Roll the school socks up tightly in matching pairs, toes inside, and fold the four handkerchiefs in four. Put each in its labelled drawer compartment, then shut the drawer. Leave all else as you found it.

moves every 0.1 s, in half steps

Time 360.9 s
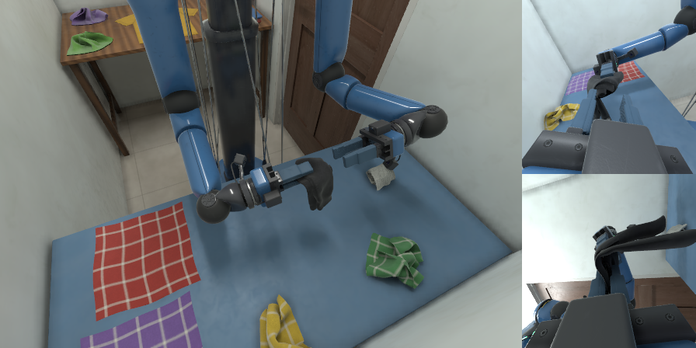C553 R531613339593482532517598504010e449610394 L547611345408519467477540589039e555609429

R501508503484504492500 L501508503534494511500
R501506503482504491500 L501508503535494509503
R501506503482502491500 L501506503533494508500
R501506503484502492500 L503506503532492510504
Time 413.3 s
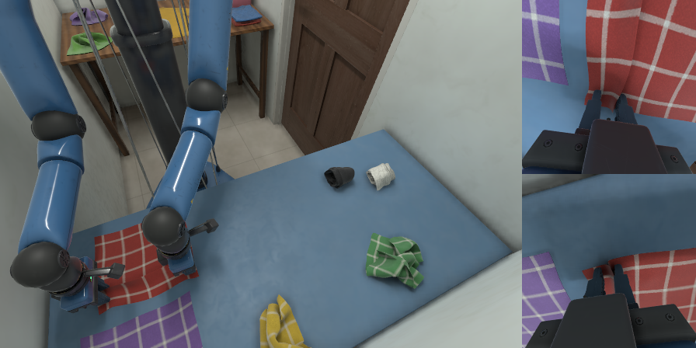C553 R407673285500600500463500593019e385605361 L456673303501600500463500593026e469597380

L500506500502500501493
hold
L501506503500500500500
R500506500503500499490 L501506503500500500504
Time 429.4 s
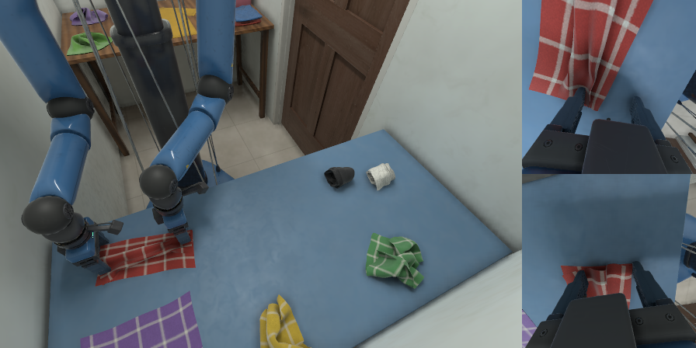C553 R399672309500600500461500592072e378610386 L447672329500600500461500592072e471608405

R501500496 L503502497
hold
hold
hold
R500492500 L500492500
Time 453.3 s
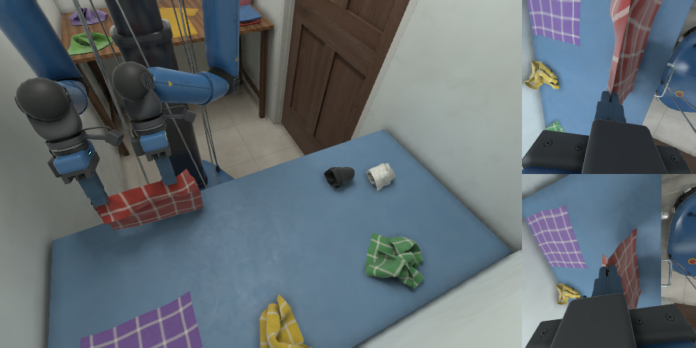C553 R413628323515591462466541585003e367609407 L449628338516591462465541584002e475610423

R516526461 L516526461
R517530459496500499500 L517530459498500499500
R517530457 L517530457496500499500
R517530459496500499500 L518530456494500498500
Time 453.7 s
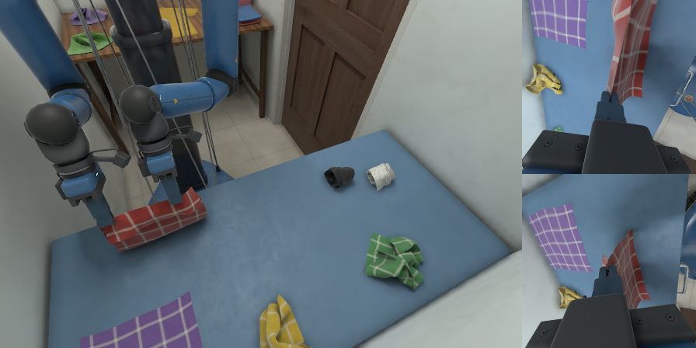C553 R417635314516590460465543584003e370610402 L453635328516590460466543583002e474610420

R517530457494500498500 L517530457494500498500
R517532457495500496500 L517532459494500498500
R517534459495500496500 L517534459
R515536463494500498500 L516534461494500498500
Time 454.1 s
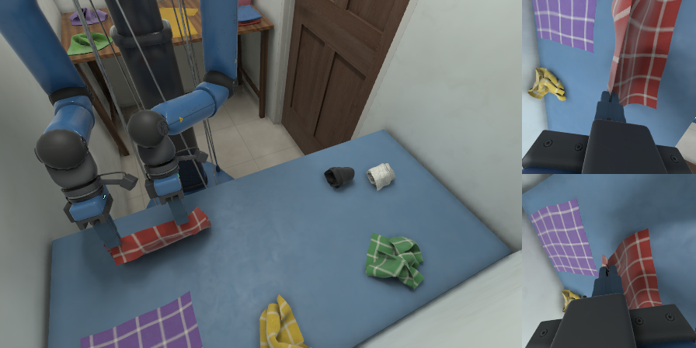C553 R420641305517589458466546582003e373611398 L456641320517589458466546582002e473610417

R515536463494500498500 L515536463492500497500
R515536465492500497500 L517536466492500497500
R515538465491500497500 L515538465492500497500
R514540467491500497500 L514540467491500497500
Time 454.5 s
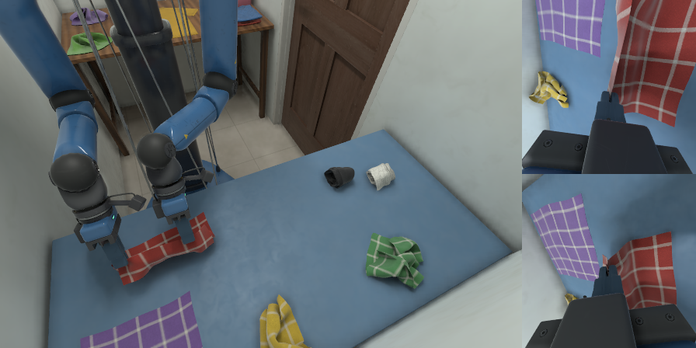C553 R424650297519586453467551580003e375611394 L459650312519586453467551580002e473610414

R513538471492500497500 L513538471492500497500
R511534474494500498500 L511534474494500498500
R507526481494500498500 L509526480494500498500
R504518489 L505518487
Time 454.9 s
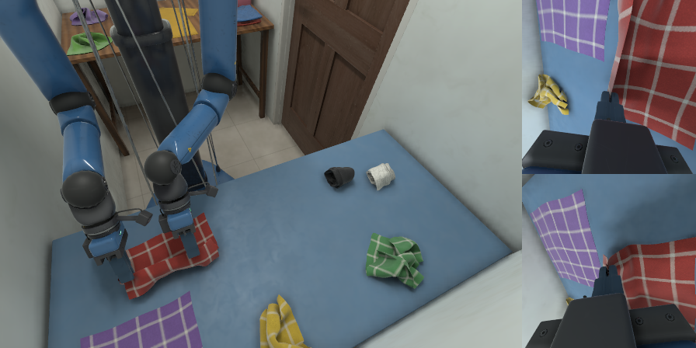C553 R426658291520584449468555577003e376611392 L462658306521584449468555577002e473609412

R502510494 L502508494498502499500
L500502500
L499500502498500499500
hold
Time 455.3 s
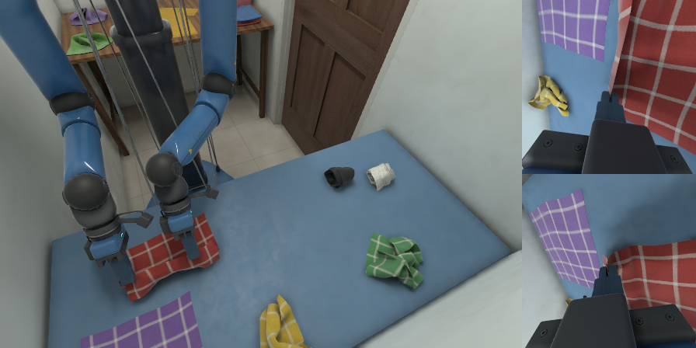C553 R426659290520583448468555577003e377611391 L462659305521583448469556577002e473609412

hold
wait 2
R497490508 L497490508502500501500
R496480518503500499500 L496480518504500501500
R492470527506500502500 L493470525506500502500
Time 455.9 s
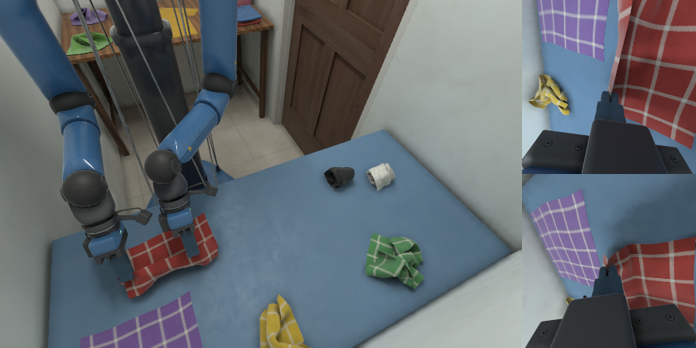C553 R426658291520583449468555577003e376611393 L462657306521583449468555577002e473609413

R490464535506500502500 L490464533508500503500
R488458540508500503500 L488458540508500503500
R484454543509500503500 L484456545509500503500
R484454545509500503500 L483456547509500503500
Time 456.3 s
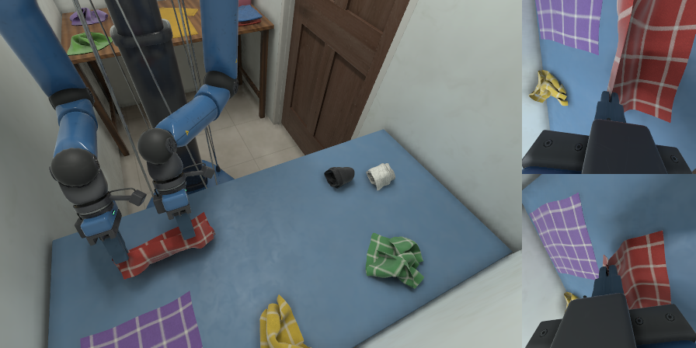C553 R423648301519587454467550580003e374611397 L459648315518587454467550580002e474610417

R483456547508500503500 L483456547509500503500
R482458549508500503500 L483456547509498503500
R482458549509500503500 L482458549509498503500
R482458549509500503500 L480458550509500503500
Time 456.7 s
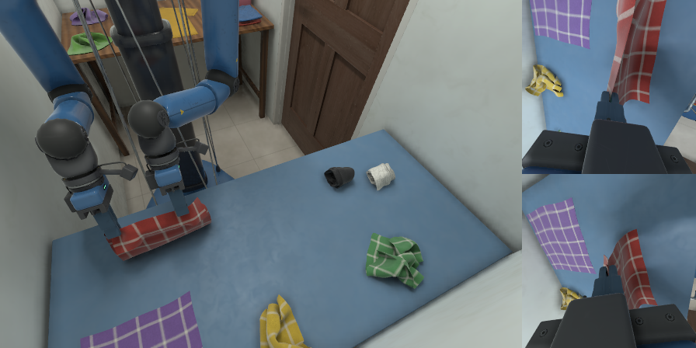C553 R419638312517590459466544583003e371610401 L455638326516590460465543583002e474610420

R480458550509500503500 L478458549509500503500
R477462553509500503500 L477460551509500503500
R477466553509500503500 L477466553508500503500
R477478551507500505500 L477476551508500503500
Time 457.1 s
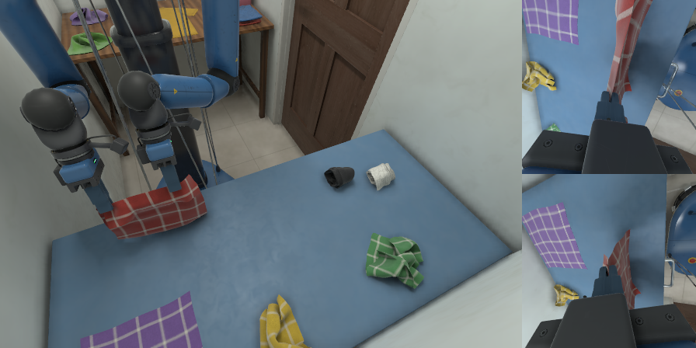C553 R414629323515593465465538586003e368609405 L450629338514593465465537586002e475610422

R479486546505500504500 L481486546
R484492539 L484494539504500501500
R488498528502500501500 L488498528504500501500
R493500512 L493500512
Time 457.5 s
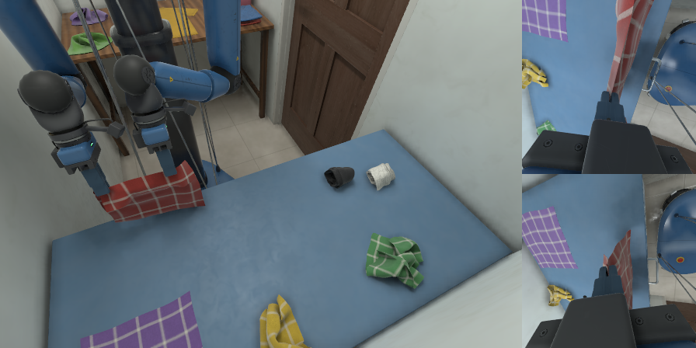C553 R411628331513594467465535587003e364608411 L447627346513594468465535587002e476611425

R499500504 L499500504
hold
L500500500
hold
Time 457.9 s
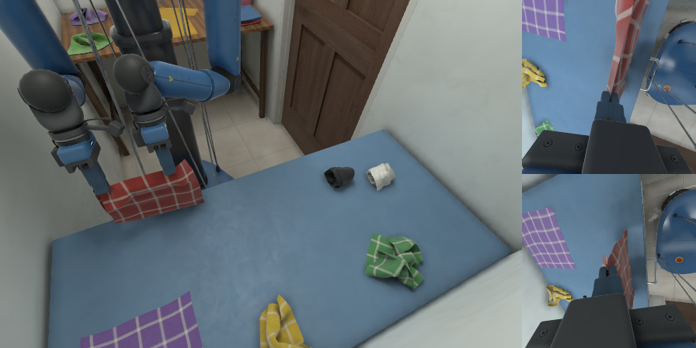C553 R411628332513594468465535587003e364608412 L447627347513594469464534587002e476611425

hold
hold
hold
hold
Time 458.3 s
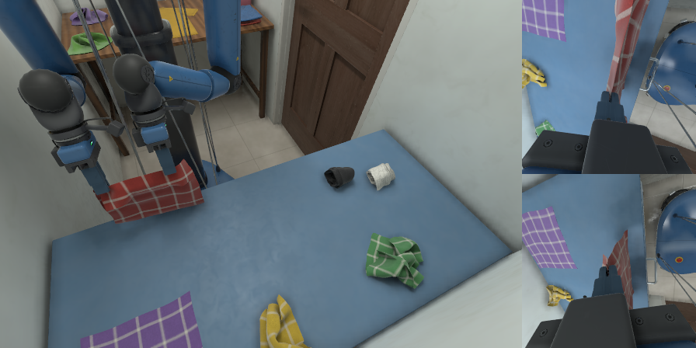C553 R411628332513594468465535587003e364608411 L446627347513594469464534587002e476611425

hold
hold
hold
hold
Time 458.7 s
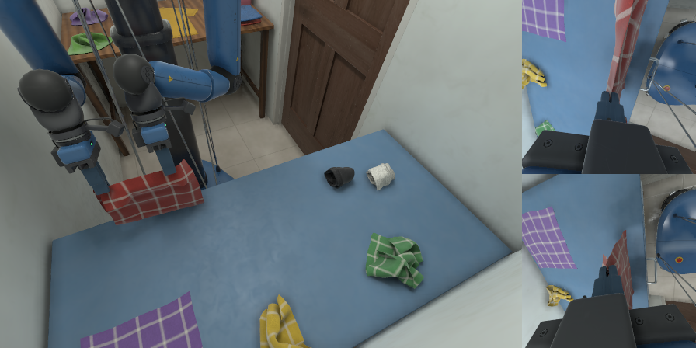C553 R411628332513594468465535587003e364608411 L447627347513594469464534587002e476611425

hold
hold
hold
hold
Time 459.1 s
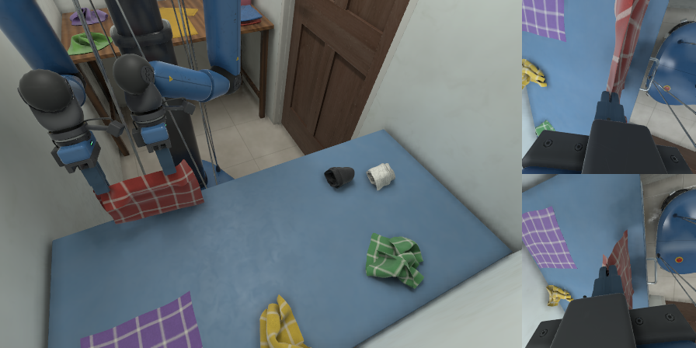C553 R411628332513594468465535587003e364608411 L446627347513594469464534587002e476611425

hold
hold
R503504492 L502504494498500499500
R507508486 L507510488
R511514481498500499500 L509518480496500499500
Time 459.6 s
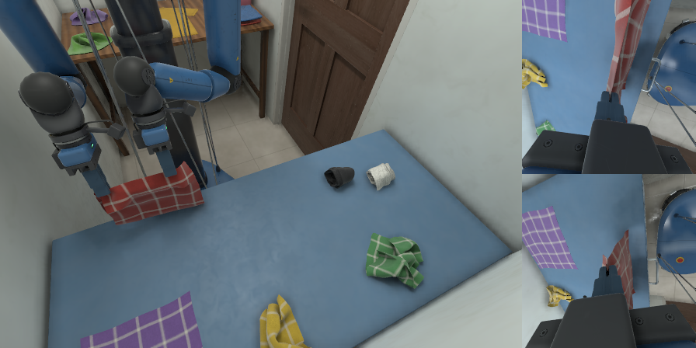C553 R411628331513594468465535587003e365608410 L447628346513594468464535587002e476611425

R511520474494500498500 L511522474494500498500
R513526469492500497500 L513526471492500497500
R514528467491500497500 L513530469489500496500
R514530467489500494500 L513532469488500493500
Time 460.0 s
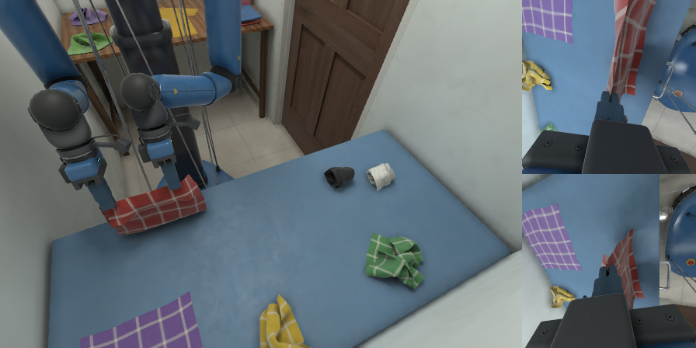C553 R414634324515592463465540585003e366609409 L450634339515591463465540585002e477611426

R513532469488500493500 L513532469489500494500
R513534471487500495500 L513532469489500496500
R513534471489500496500 L513532469487500495500
R513534471489500496500 L513534469487500495500
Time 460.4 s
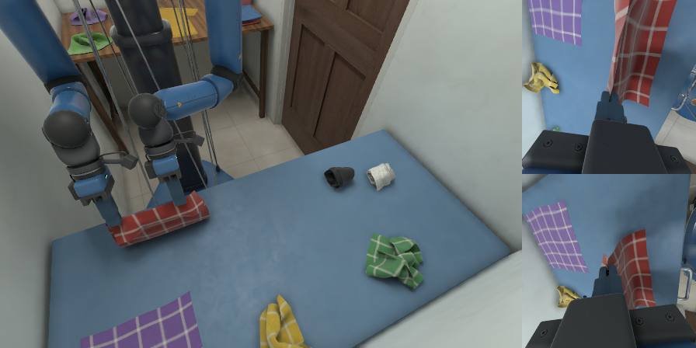C553 R417642317518587455467548581003e365608410 L453642332519587455467549581002e477611427

R513534469487500495500 L513534469489500496500
R513532469488500493500 L513532469489500496500
R513532469488500493500 L513532469487500495500
R513532471487500495500 L513532469487500495500
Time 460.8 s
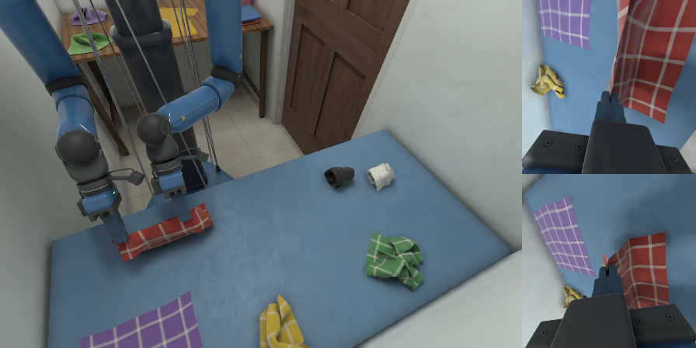C553 R420650310522582447469557576003e366609409 L456650324522582447469557576002e477611427

R513532471487500495500 L513532471488502493500
R513532469488500493500 L513532471487502495500
R513532469488500493500 L513532469487500495500
R513532471487500495500 L513532469487500495500
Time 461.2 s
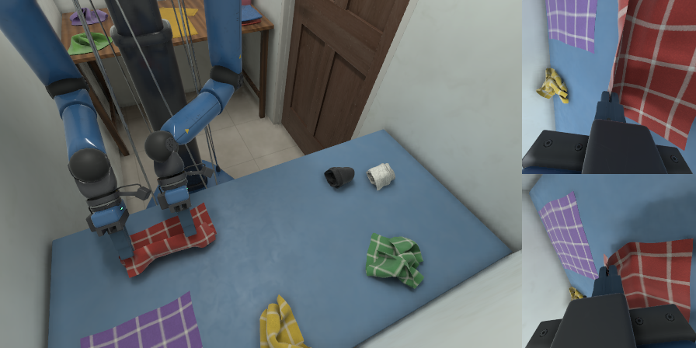C553 R423657303525576440472565570003e367609407 L459657317525576439472566570002e477611426

R513532471489500496500 L513532471489500496500
R513534471492500497500 L512532472492500497500
R509532474498500499500 L509532474
R504528489509500503500 L505528487509500503500
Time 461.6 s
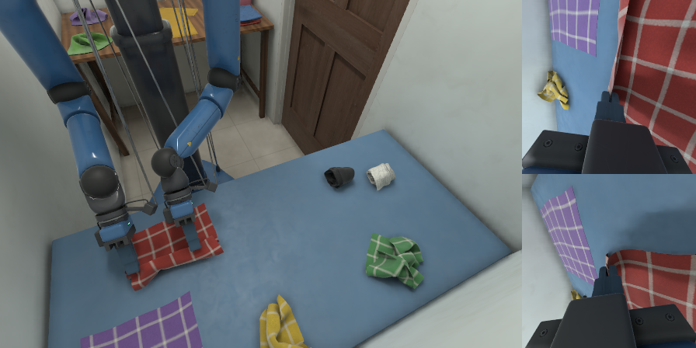C553 R426665296526572436473570567003e370610402 L461665311526571435473570566002e475610422

R500522500519500507500 L500522500519500507500
R497518508522500510500 L498518506522500510500
R497512508520500509500 L497512508520500509500
R498506506515500505500 L497506508515500505500
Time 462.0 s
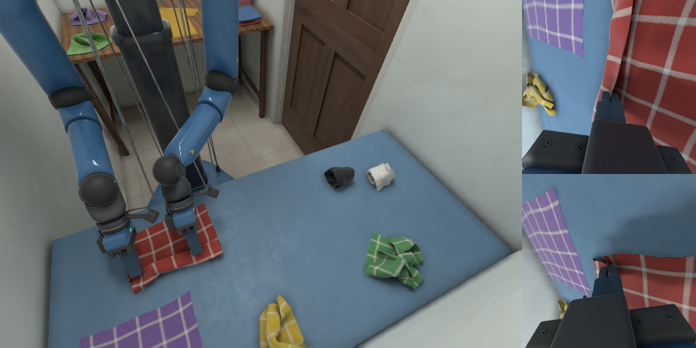C553 R425669297522581445469559575003e373611397 L461668311522581445469559575002e474610418

R498504506511500504500 L498502506511500504500
hold
hold
hold
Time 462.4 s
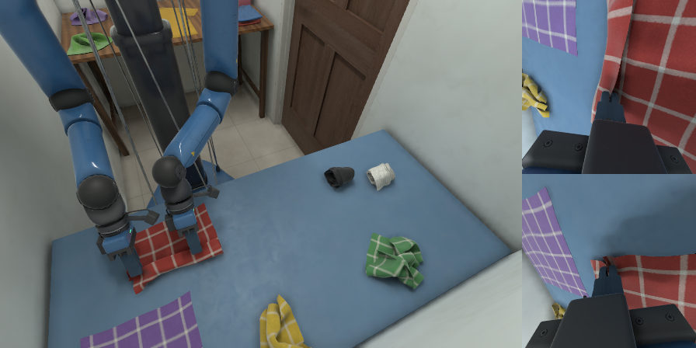C553 R425669298520585451468553579003e374611396 L461669312520585451468553578002e474610416

R498498506 L498500506
R496498511 L496500511
R492498516 L494500517
R491498520 L491498520
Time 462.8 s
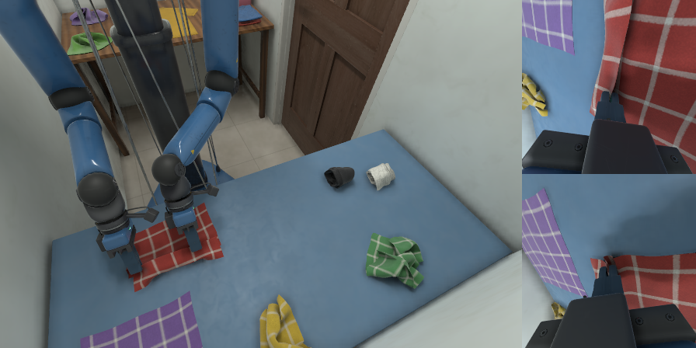C553 R424669300520585451468553579003e373611398 L460669314520585451468553579002e474610418

R491500520 L491498520
R491500518 L493500521
R495500515 L495502515
R496500511 L494502511502498501500
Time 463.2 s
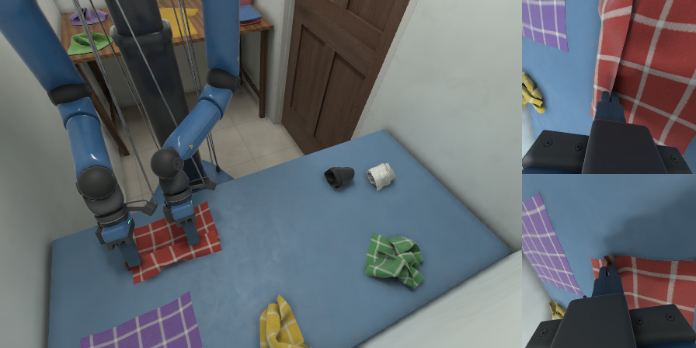C553 R423669304520585451468553579003e371610401 L458669319520585451468553578002e475610421

R497504508 L495506507
R499508504 L499508504
hold
R500502500
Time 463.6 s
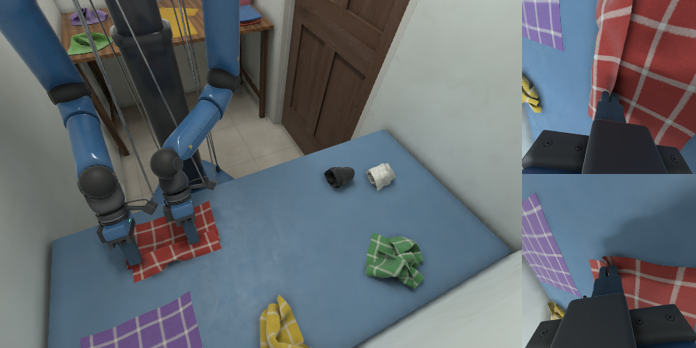C553 R422670305520585451468553579003e370610402 L458670320520585451467553579002e475610422

hold
hold
R501498496504500501500 L501498496502502501500
R503496492508498503500 L503496492506502502500
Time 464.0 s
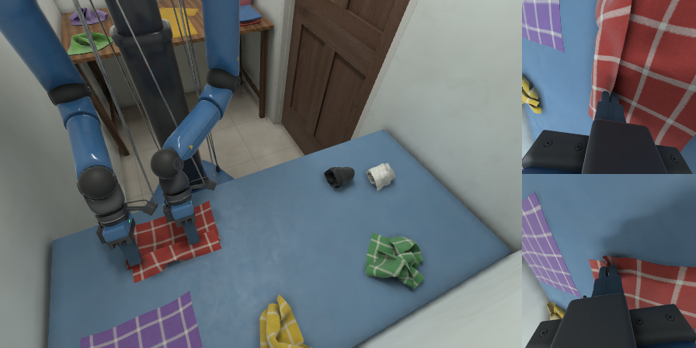C553 R422670305520586453468551579003e371610402 L458670319520586452468552579002e475610421

R503496486511498506500 L505494487511500506500
R507498481514500507500 L507494481512500507500
R507498479517500506500 L507496479517500506500
R508498477519500507500 L510498478521500507500
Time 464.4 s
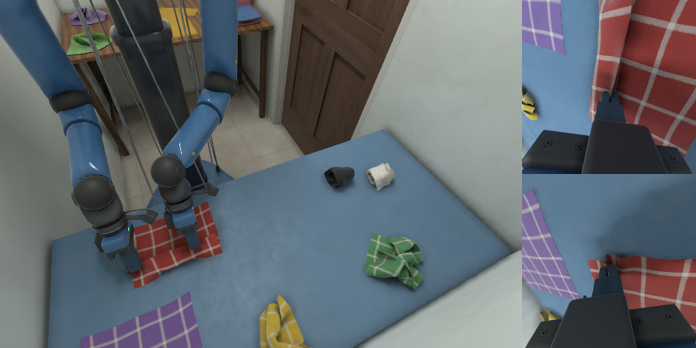C553 R424669301516591461465542584003e375611394 L459669316516590461466543584002e474610415

R510500478520500509500 L510500478520500509500
R511500476522500510500 L510500478520500509500
R511500476522500510500 L511500476521500507500
R510500478520500509500 L509500476521500507500
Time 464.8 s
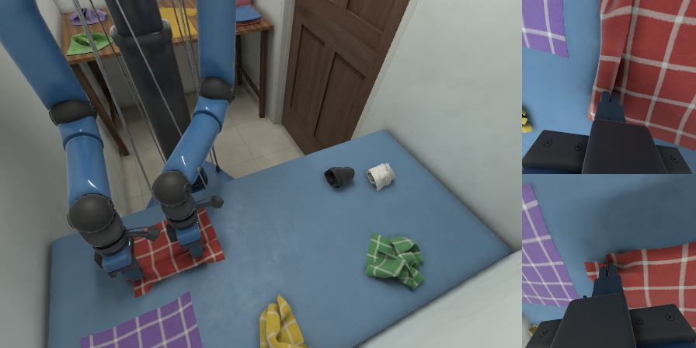C553 R426670295509597478463524590003e383610380 L462670310509597477464524590002e472607403

R510502478520500509500 L509502476522500510500
R509504476523500508500 L511504476522500510500
R507504479523502508500 L509504482520500509500
R505504485518502509500 L505504487519500507500
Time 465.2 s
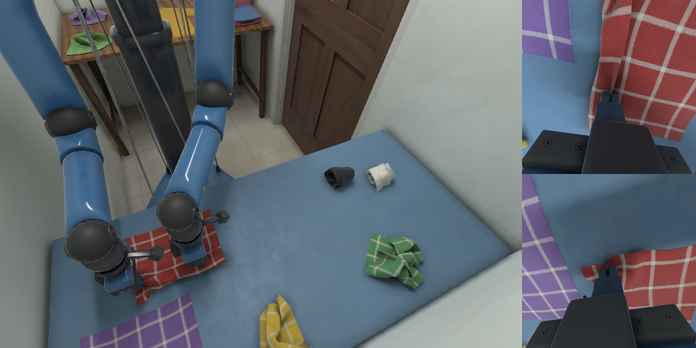C553 R428671290503600494462506592003e389606366 L463671305502600493462507592002e472602389

R505504493512500507500 L505506491515500505500
R501504496509500503500 L501504496509500503500
R500504500506500502500 L500502500504500501500
hold
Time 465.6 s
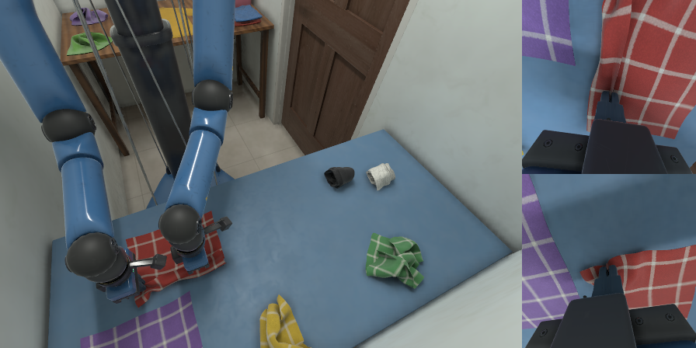C553 R428672290500600501462499593003e392603360 L464672304500600500463500593002e473598383

hold
R499496502494500498500 L500494500496500499500
R499490502489500496500 L500488500491500497500
R499484504485500495500 L499484504486500493500
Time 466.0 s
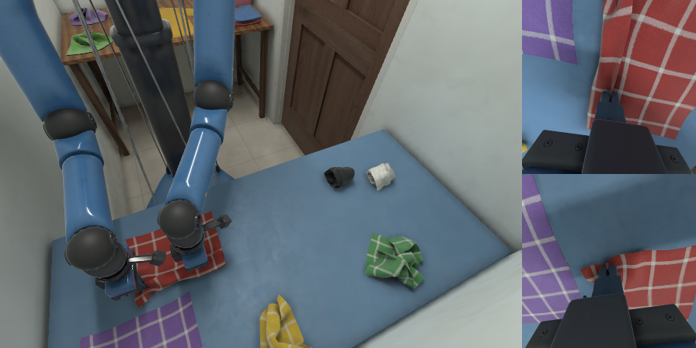C553 R428670290502600495462505592003e391604363 L464670304502600495463505593002e473600385

R498480506482500491500 L500478506480500491500
R499476504476500489500 L498476506477500492500
R499474504474500489500 L499474502476500489500
R499474502472500488500 L500474500474500489500
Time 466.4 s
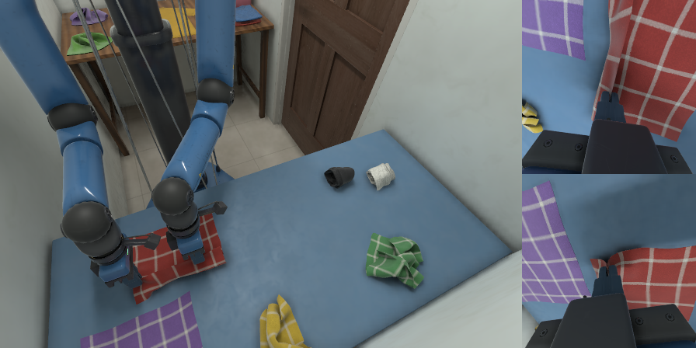C553 R428665291510597477463525590003e386608374 L464664305509597477464525590002e472605396

R500474500472500490500 L500474500472500488500
R501474498474500491500 L502474501472500488500
R501474498474500489500 L500474500474500489500
R501476498472500488500 L501476498474500491500
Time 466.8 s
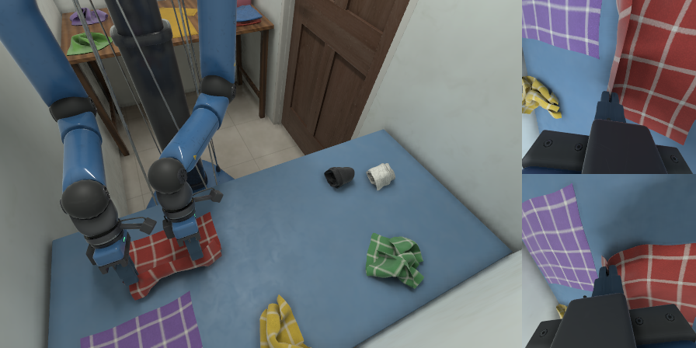C553 R428659290517589458466546582003e380610384 L464659305517589458467545583002e473608406

R501480498472500488500 L501480496472500490500
R502488494474500489500 L502490494472500488500
R503498491476500489500 L503500491474500489500
R505512485477500492500 L507512486478500490500
